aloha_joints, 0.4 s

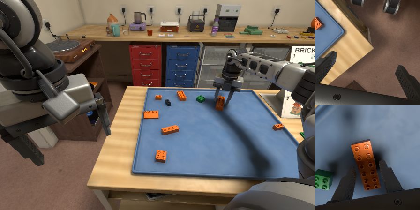R joints 59 75 -62 59 -96 85 42, 405 -606 815, 0 0 -100, -85 -52 0, 43. L joints 98 13 -76 105 -78 103 -86, 342 -9 997, 0 0 -100, 0 100 0, 110. Torso joints 340. Base. Camera 112 -47 1225, 65 -43 -62, -55 -84 0
[1.710, 0.232, -1.335, 1.829, -1.367, 1.792, -1.505, 1.00, 1.036, 1.302, -1.080, 1.035, -1.669, 1.479, 0.728, 0.39, 0.340, 0.000, 0.000, 0.000]

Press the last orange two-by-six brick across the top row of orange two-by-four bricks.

[1.710, 0.232, -1.335, 1.829, -1.367, 1.792, -1.505, 1.00, 1.019, 1.296, -1.084, 1.026, -1.665, 1.458, 0.720, 0.39, 0.340, 0.000, 0.000, 0.000]
